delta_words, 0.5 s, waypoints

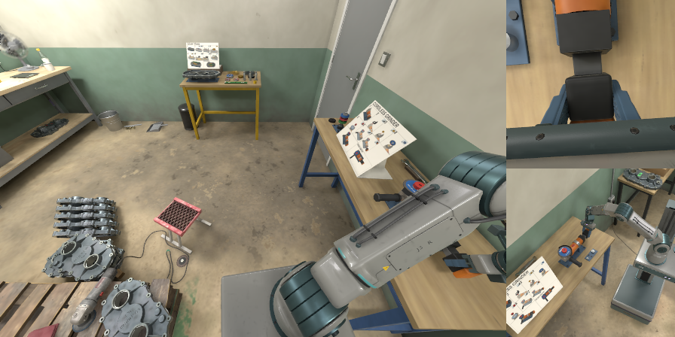R 690 631 191, 2 95 32, 100 -1 -1, 46. Base. Camera 703, 0 70 72, 100 0 0

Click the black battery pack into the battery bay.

R left 1 away 14 tipaway 0 close 10
